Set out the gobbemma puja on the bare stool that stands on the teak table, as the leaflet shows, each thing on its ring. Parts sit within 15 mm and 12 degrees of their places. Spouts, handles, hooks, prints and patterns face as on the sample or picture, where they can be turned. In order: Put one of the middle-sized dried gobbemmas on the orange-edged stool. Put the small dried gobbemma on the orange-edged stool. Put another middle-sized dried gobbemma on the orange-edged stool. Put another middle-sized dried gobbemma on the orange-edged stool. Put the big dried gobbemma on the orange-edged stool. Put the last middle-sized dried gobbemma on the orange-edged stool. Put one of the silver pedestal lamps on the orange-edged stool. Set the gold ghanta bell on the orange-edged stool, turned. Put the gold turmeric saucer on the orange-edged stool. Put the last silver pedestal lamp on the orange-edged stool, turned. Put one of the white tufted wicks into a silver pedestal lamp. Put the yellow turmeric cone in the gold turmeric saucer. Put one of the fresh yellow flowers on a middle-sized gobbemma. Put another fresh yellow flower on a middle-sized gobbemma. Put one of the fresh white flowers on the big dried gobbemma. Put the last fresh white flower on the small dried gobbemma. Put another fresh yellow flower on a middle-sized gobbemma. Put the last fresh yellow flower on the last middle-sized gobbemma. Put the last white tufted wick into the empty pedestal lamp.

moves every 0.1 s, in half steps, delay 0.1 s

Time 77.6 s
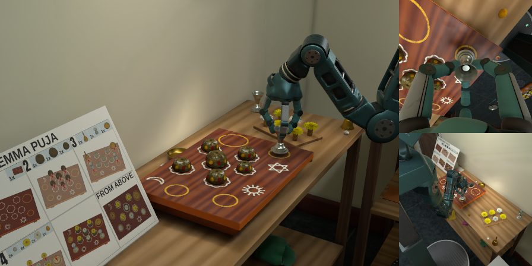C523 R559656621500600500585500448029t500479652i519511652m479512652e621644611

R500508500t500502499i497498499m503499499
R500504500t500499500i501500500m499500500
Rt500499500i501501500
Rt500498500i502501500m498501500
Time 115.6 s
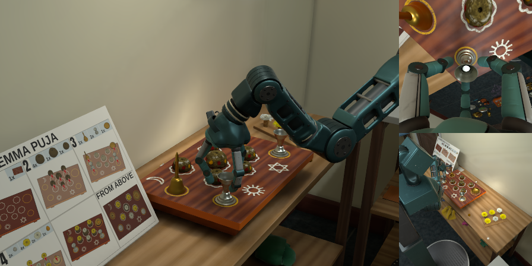C523 R519658556500600500599500488053t500465652i530517652m470517652e582642578

R500474503
R498458507
R492450516t500502500i499499500m502499500
R480462540501502502500t500508500i494497500m507496500
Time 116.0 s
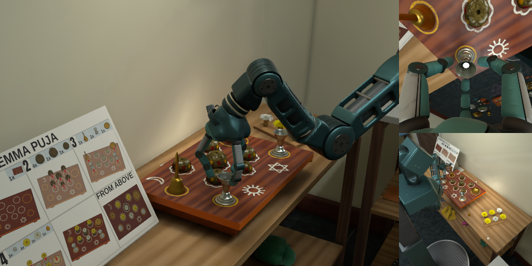C523 R518653556500600499599500488053t500465652i530517652m470517652e580639577

R466480565501506502500t500511500i491495500m510494500
R456498582500510500500t500511500i491495500m510494500
R452512590500514500500t500504500i492496500m504498500
R452518593501516502500t500503500i497498500m503498500
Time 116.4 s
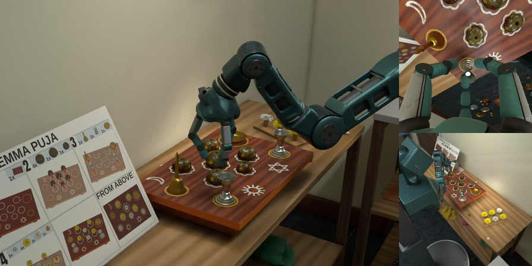C523 R512648569499600500599501484034t500476652i523513652m479512652e574636583

R452518593502518503500t500500501i501500500m501500500
R452520593502518503500t500504499i497498499m505497498
R452520593500518503500t500501500i499499500m501499500
R451520591500516503500t500503499i498499499m503499499
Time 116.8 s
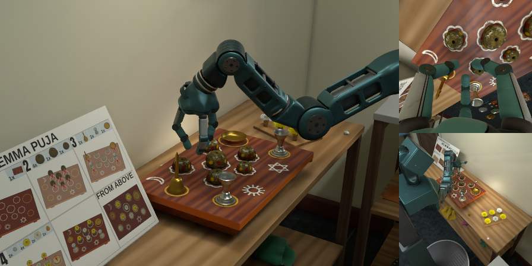C523 R501652590499600501596502471027t500479653i520511652m482511652e570634595

R452522590502516503500t500505498i495497498m506497498
R454528589502518503500t500501500i500500501m501500500
R454536586501518504500t500498501m498501501
R456548582501516504500m496502502
